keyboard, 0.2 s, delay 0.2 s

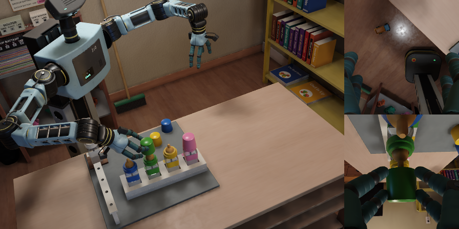R -219 890 888, 64 71 29, -39 -3 92, 33, tips 19 -24 131, 19 25 131, -19 27 131, -19 -27 131. L 34 853 1399, 0 100 0, -46 0 -89, 112, tips 19 66 131, 19 -66 131, -19 -66 131, -19 66 131. Base. Camera 1107, -7 64 76, 99 11 0

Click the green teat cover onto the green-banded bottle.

R> f12 middle 0 -1 -1 ring 0 1 -1
